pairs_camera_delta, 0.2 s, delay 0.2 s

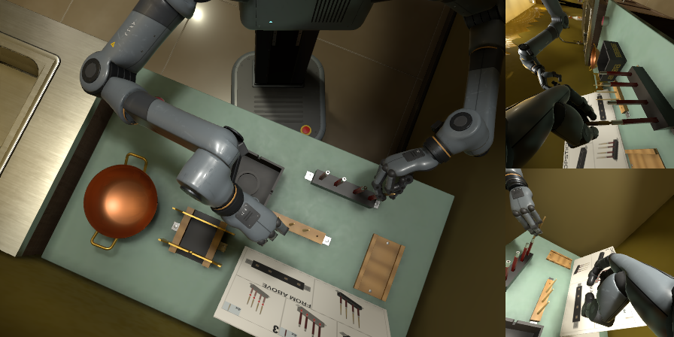R 25 114 865, 11 24 96, 75 61 -24, 4, tips 17 32 108, 25 60 109, 6 44 75, -13 40 67. L 320 58 972, -15 82 55, 99 8 15, 11, tips 16 -32 123, 25 -60 126, 6 -59 125, -14 -43 57. Base. Camera 1159, 0 -16 -99

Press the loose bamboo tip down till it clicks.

R: position x=+0 y=+0 z=+0 grip=-1 thumb thumb_x=+0 thumb_y=+0 thumb_z=+0 index index_x=+0 index_y=+0 index_z=+0 middle middle_x=+0 middle_y=+0 middle_z=+0 ring ring_x=+0 ring_y=+0 ring_z=+0 | L: position x=+0 y=+0 z=+0 grip=+9 thumb thumb_x=+1 thumb_y=+4 thumb_z=+0 index index_x=+1 index_y=-5 index_z=-1 middle middle_x=+0 middle_y=-6 middle_z=+0 ring ring_x=+0 ring_y=+2 ring_z=+8 | base forward=+0 left=+0 turn_left=+0.0
